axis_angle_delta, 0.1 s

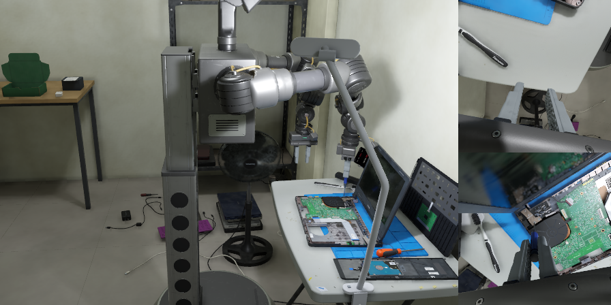R 510 43 128, -1 1 -100, -35 -94 0, 11. L 372 216 115, 0 0 -100, -100 -4 0, 33. Base. Camera 0 -1473 803, 4 93 -36, 100 -4 1

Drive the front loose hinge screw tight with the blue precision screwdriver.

right position: 0.0 -0.1 -0.4; rotation: 0.00 0.00 -1.00 10.0; gripper: 0.0
left position: 0.0 0.0 0.0
base: 0.0 0.0 0.0
